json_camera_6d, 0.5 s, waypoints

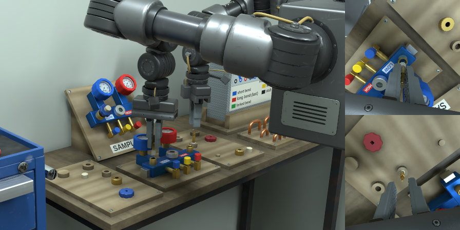R 66 20 1713, -4 96 29, 32 29 -90, 21. L -48 74 1495, -4 96 29, -97 -11 22, 8. Base. Camera 595, 4 -96 -29
{"right": {"position": [0.066, 0.020, 1.713], "rotation": [0.945, -0.055, 0.322, 0.324, 0.287, -0.902], "gripper": 0.021}, "left": {"position": [-0.048, 0.074, 1.495], "rotation": [-0.238, 0.275, -0.932, -0.970, -0.108, 0.216], "gripper": 0.008}, "base": [0.000, 0.000, 0.000]}

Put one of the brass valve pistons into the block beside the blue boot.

{"right": {"position": [0.066, 0.020, 1.713], "rotation": [0.944, -0.056, 0.325, 0.327, 0.287, -0.900], "gripper": 0.021}, "left": {"position": [-0.049, 0.085, 1.498], "rotation": [-0.238, 0.276, -0.931, -0.970, -0.108, 0.216], "gripper": 0.000}, "base": [0.000, 0.000, 0.000]}
